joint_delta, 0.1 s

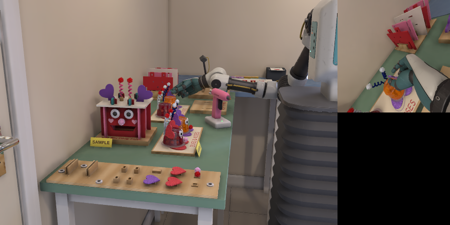R joints 10 32 90 22 -32 96, 598 -420 79, 77 53 -36, 50 -85 -18, 9, tips 15 30 125, 15 64 126, 7 44 73, -10 41 65, -21 39 58. Torso joints 360. Base. Camera 293 1202 434, 19 -95 -27, -98 -20 0

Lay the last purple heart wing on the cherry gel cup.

R500500500500500500498t500501500i500498500m500500500r500499502l500500501 B500500500
